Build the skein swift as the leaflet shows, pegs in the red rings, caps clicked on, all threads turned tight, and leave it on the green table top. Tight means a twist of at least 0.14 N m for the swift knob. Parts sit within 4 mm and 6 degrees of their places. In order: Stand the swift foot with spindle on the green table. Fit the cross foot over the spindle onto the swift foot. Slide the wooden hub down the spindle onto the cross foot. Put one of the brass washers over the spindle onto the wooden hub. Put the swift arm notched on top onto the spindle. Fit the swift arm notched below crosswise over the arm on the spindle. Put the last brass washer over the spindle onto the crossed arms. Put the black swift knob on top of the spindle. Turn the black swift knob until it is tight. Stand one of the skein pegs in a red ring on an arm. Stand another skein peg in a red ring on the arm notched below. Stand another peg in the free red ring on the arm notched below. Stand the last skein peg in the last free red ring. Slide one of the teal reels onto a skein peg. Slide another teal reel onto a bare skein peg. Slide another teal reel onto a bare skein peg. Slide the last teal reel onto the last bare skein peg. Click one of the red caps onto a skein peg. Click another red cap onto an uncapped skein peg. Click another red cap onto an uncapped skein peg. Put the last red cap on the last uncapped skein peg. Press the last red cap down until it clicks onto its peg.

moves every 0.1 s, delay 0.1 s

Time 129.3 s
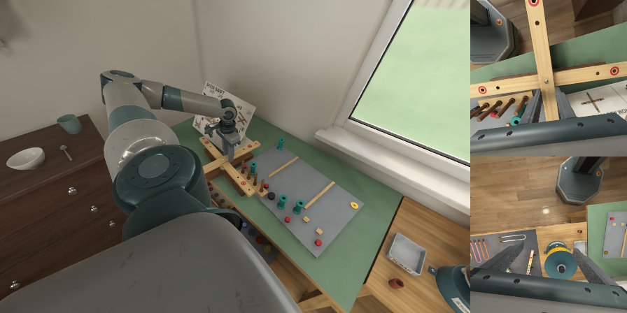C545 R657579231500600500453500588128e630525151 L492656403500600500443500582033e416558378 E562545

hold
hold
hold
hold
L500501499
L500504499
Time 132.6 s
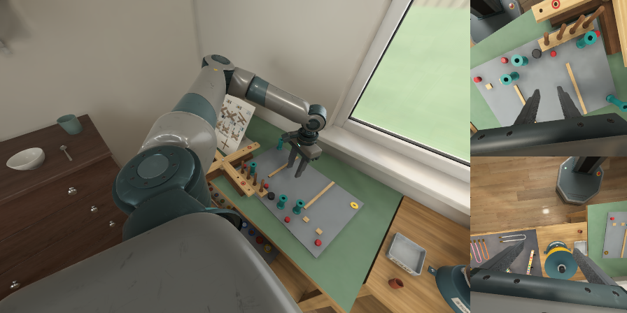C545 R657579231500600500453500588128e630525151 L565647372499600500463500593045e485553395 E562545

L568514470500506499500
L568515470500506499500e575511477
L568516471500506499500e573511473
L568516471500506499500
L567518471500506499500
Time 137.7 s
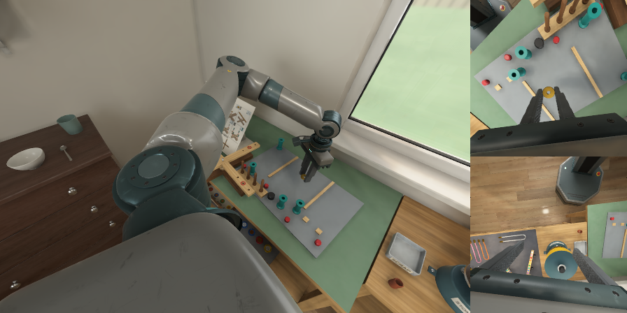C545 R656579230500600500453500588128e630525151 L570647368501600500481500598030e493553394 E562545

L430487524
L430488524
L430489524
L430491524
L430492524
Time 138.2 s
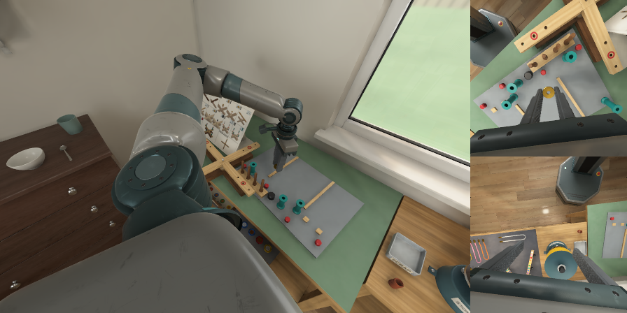C545 R657579231500600500453500588128e630525151 L542642378501600500481500598030e461553394 E562545

L430493524500500501500
L429495524
L429497524
L429500524
L430504524e440512465
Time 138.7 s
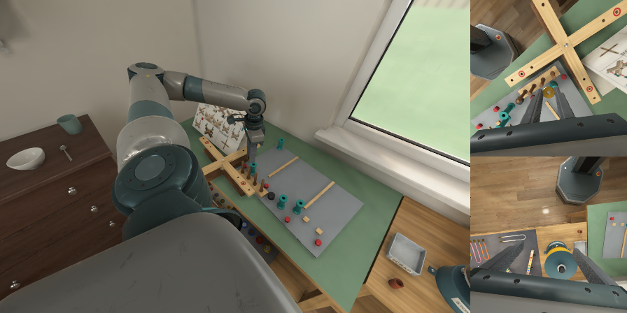C545 R657579231500600500453500588128e630525151 L517640387501600500481500598030e430556385 E562545

L433511523
L438518521
L453523516
L469523510
L485516504
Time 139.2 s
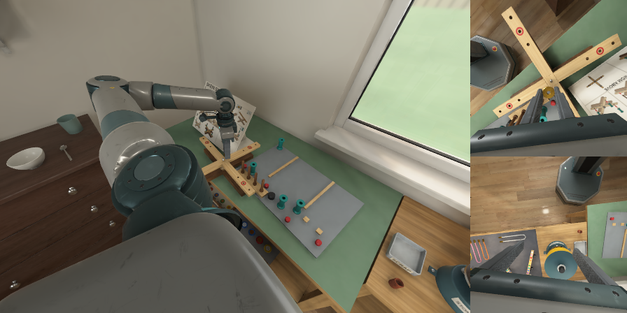C545 R657578231500600500453500588128e631525151 L489645397500600500481501598030e409560372 E562545

hold
hold
hold
L500499499
hold
hold
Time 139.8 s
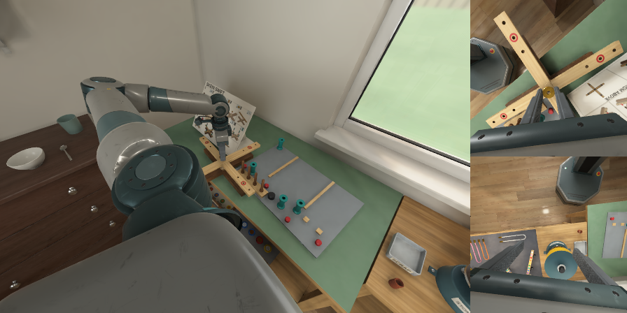C545 R657579231500600500453500588128e630525151 L485649399500600500481500598030e407560371 E562545

hold
L501499498
hold
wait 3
L500500499
L500502499
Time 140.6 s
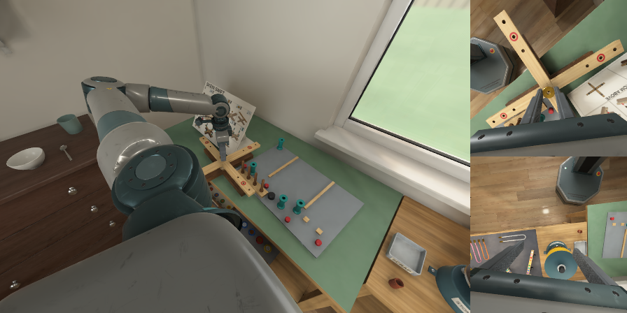C545 R657579231500600500453500588128e630525151 L485649399500600500481500598030e408560371 E562545

L500504499
L499506499
L499506498
L499507498
L500506498
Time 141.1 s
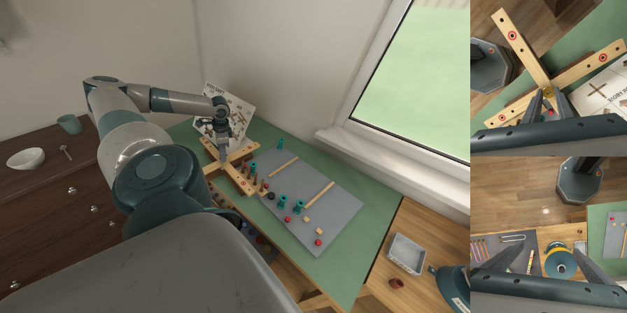C545 R657579231500600500453500588128e630525151 L485652398500600500481500598030e408559372 E562545

L500506499
L500506499
L499505499e504504502
hold
hold
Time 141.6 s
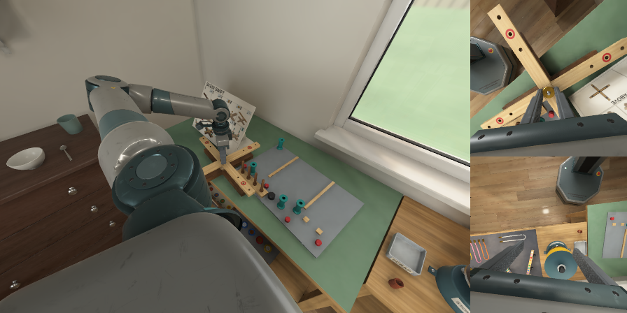C545 R657579231500600500453500588128e630525151 L485655398500600500481500598030e409560372 E562545

hold
L500499499
hold
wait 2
L500499499500500500512
hold
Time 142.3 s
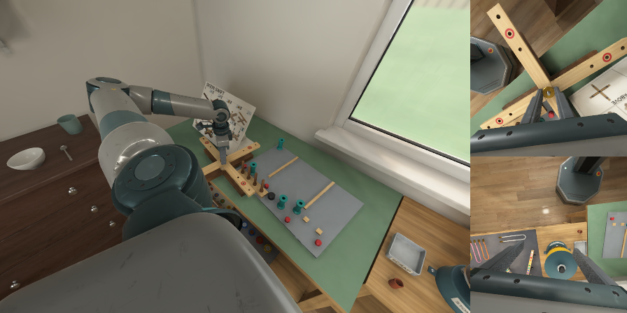C545 R657579231500600500453500588128e630526151 L485655398500600500481500598030e409561372 E562545

hold
hold
hold
L499499499
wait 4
L499499499
hold
hold
L499491499
L500481498500501500500
L507468493500503500500
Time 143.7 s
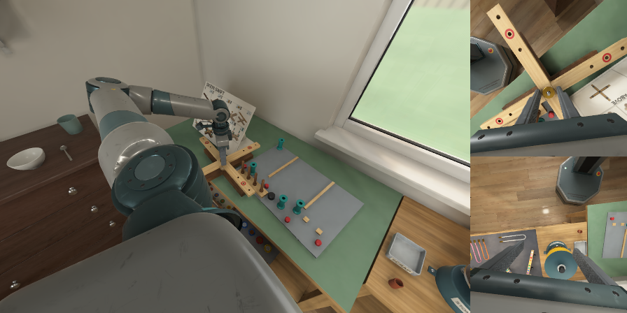C545 R657579231500600500453500588128e630525151 L485655398500600500481500598042e409561372 E562545

L516461485500506500500
L530460476500510500500
L541465468500514500500
L549473462500516500500
L553480458500518500500
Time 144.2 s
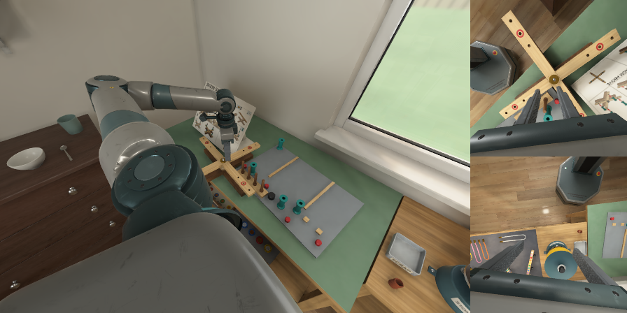C545 R657579231500600500453500588128e631526151 L493641393500600500490500600042e411559374 E562545

L555486457500518500500
L555491456500519500500
L556496456500519500500
L556502456499519500500
Re501501502 L555509457499518500500e576491526
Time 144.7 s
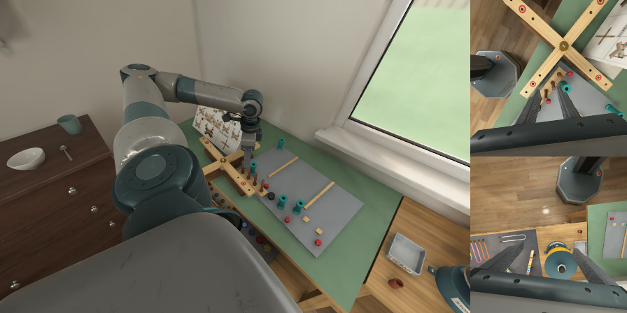C545 R657579231500600500453500588128e630525151 L515636376500600501516499599042e432556386 E562545

L553517458499517499500
L548527463500516499500
L540538468500513499500
L526549478500509499500
L514554487
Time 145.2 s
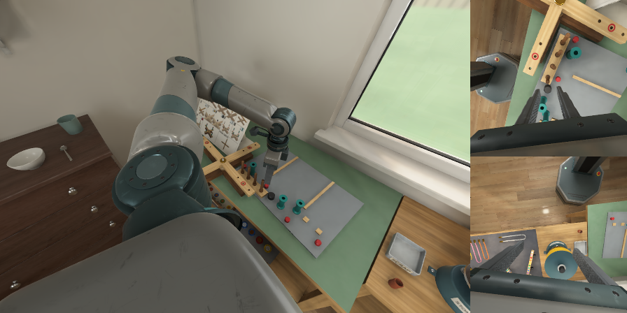C545 R657579231500600500453500588128e630526151 L535644360500600500538500592042e461554395 E562545

L505549494500502499500e524516501
L501538498e516513500
L499523499
hold
hold
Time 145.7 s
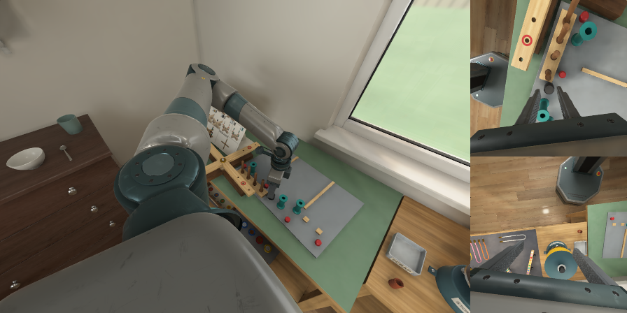C545 R657579231500600500453500588128e630525151 L539662357500600500542500591042e472560395 E562545

L499500500500500500500
hold
hold
L500492500
L500485499
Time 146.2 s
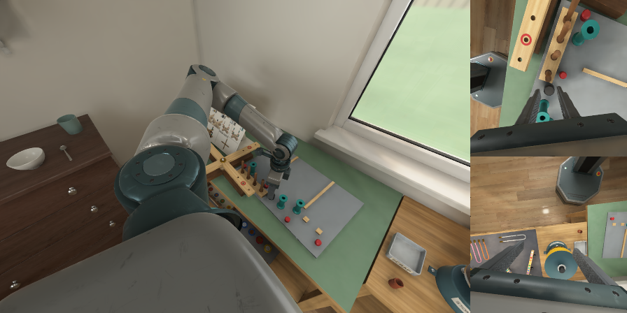C545 R657579231500600500453500588128e630525151 L539663357500600500542500591042e472560395 E562545

L500472499
L502465498500500500540
L508465495500500500540
L514473492500500500540
L518485490500500500540
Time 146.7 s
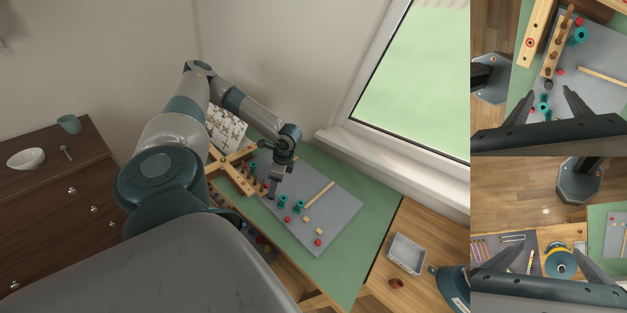C545 R657579231500600500453500588128e630526151 L541652357500600500542500591084e470557395 E562545

L517496491500500500536
L512500494
hold
L501500498
hold
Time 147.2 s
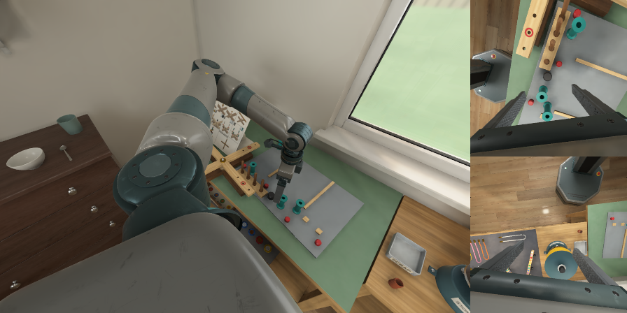C545 R657579231500600500453500588128e630525151 L546650354500600500542500591120e476556395 E562545

hold
hold
L492500504
L484503507
L479514509e480503500
L480527508500500500460e488508499
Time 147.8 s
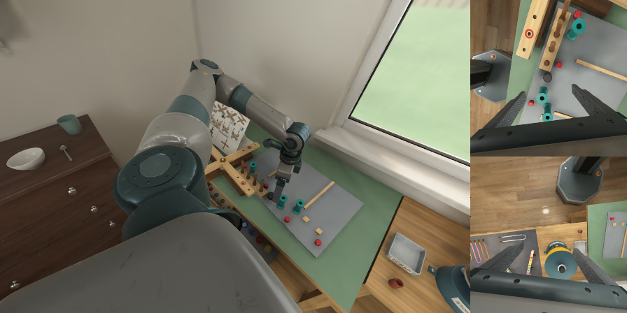C545 R657579231500600500453500588128e630525151 L544650355500600500542500591120e474556396 E562545

L486534506500500500460
L493532503500500500460
L498521501500500500465
L499511499
hold
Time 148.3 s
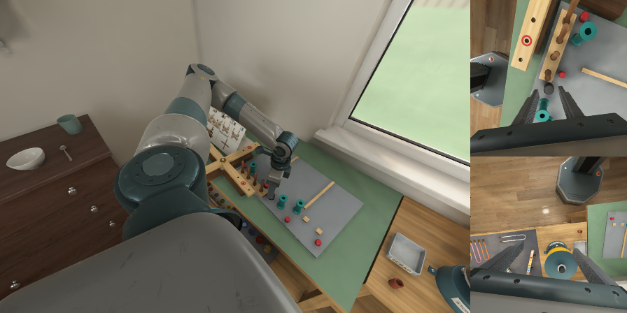C545 R657579231500600500453500588128e630526151 L539662357500600500542500591044e471560395 E562545

hold
hold
hold
L500503499
L501509499
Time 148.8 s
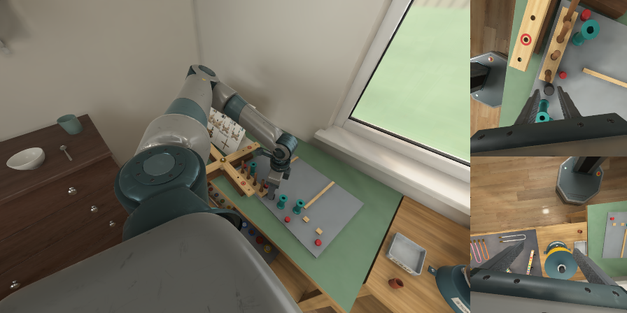C545 R657579231500600500453500588128e630526151 L539663357500600500542500591045e471561395 E562545

L501514499
L500517499
L500516499
L499513499
hold
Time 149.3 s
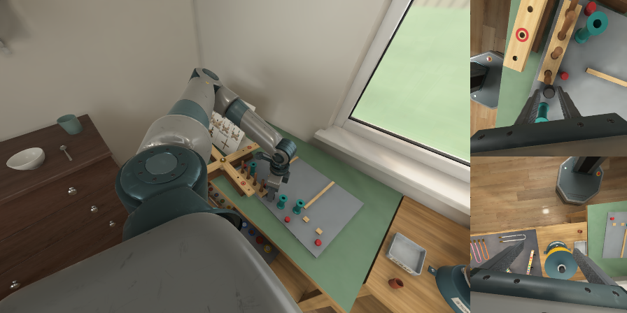C545 R657579231500600500453500588128e630525151 L540669357500600500542500591045e473563395 E562545

L499503499
hold
L500500499500500500474
hold
hold
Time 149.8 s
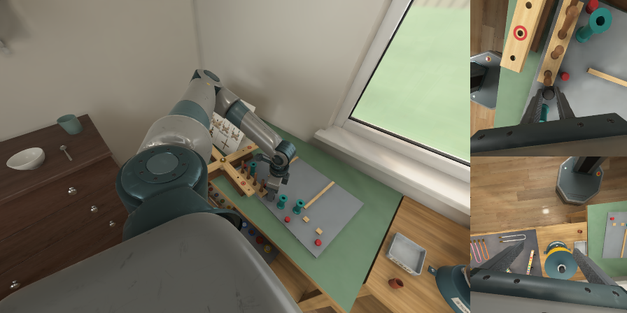C545 R657579231500600500453500588128e630526151 L540670357500600500542500591031e474564395 E562545

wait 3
L499489499
L499477499
L499458500
L498443500e486476501
L495432502500498500500e481472500
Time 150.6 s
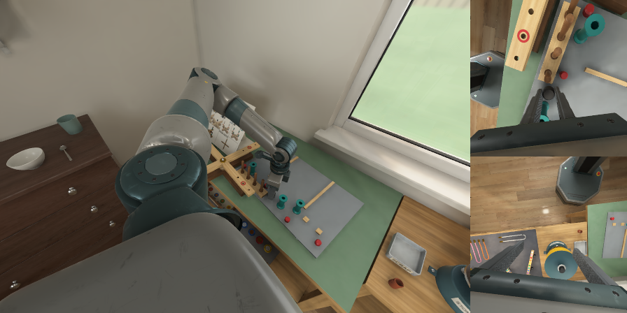C545 R657579231500600500453500588128e630526151 L540665357500600500542500591031e472562395 E562545

L490428506500496500500
L479433514500491501500
L468441522500486501500
L457455531500480501500
L450470536500477500500
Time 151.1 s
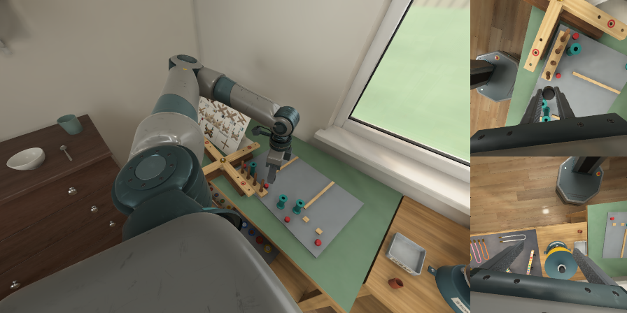C545 R657579231500600500453500588128e630526151 L535638361500600500535500594031e458553394 E562545

L445485539500475500500
L444496540500474501500
L444505541500474501500
L445512540501474501500
L444518540501474500500e450513470
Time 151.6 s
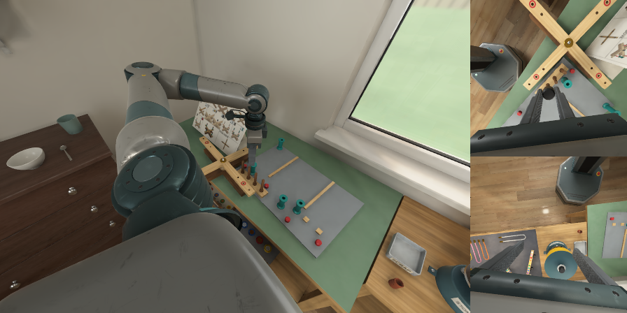C545 R657579231500600500453500588128e630526151 L514631377500600499501501600031e430556385 E562545

L444523539501474500500e453513470
L446528539501474500500e459511472
L449531537501476501500e469509477
L459530529501481501500
L471526520501487501500
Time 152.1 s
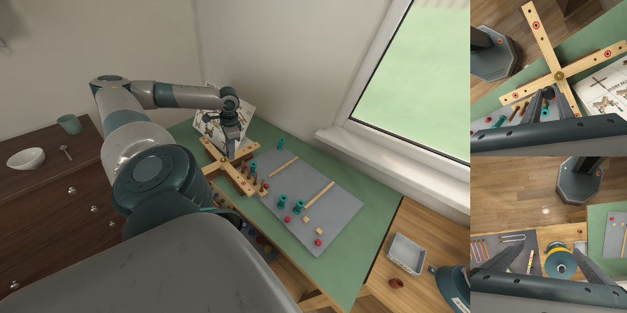C545 R657579231500600500453500588128e631526151 L493641393500600500466501594031e411560373 E562545

L484516510501493500500
hold
L497502501500499500500
hold
L500499499
